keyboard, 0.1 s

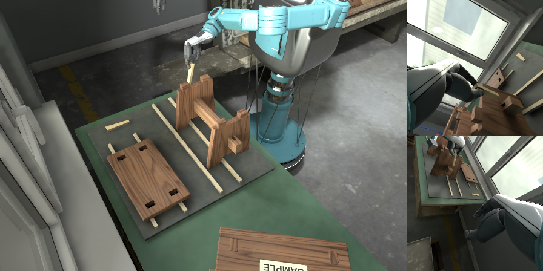R -193 687 1448, 0 100 0, -30 0 -95, 21, tips 15 22 124, 15 72 125, 7 44 74. L -48 732 1069, -12 83 -55, 73 45 52, 0, tips 16 -36 124, 17 -55 126, 6 -45 63. Base. Camera 986, 0 73 69, 100 0 0

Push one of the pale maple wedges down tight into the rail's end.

L> d3 f5 s3
